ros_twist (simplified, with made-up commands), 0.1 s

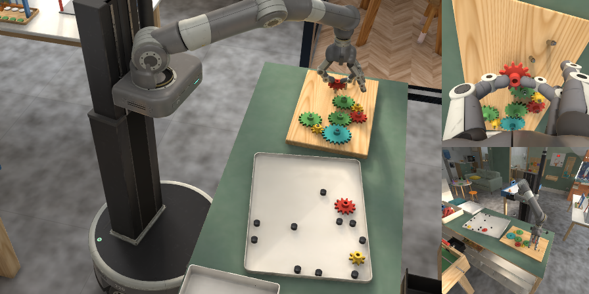R 544 529 75, 4 2 -100, 95 32 4, 18, tips 0 -22 158, 30 98 176, 0 19 160, -30 99 175. Base. Camera 950 -1252 1350, -34 66 -67, 89 46 0

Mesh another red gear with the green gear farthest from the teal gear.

twist: {linear: {x: -0.006, y: 0.003, z: -0.023}, angular: {x: 0.00, y: 0.00, z: -0.16}}
gripper: {position: 0.004}
thumb: {thumb_x: 0.000, thumb_y: 0.000, thumb_z: 0.000}
index: {index_x: 0.000, index_y: 0.000, index_z: 0.000}
middle: {middle_x: 0.000, middle_y: 0.000, middle_z: 0.000}
ring: {ring_x: 0.000, ring_y: 0.000, ring_z: 0.000}
cmd_vel: {linear: {x: 0.000, y: 0.000}, angular: {z: 0.00}}
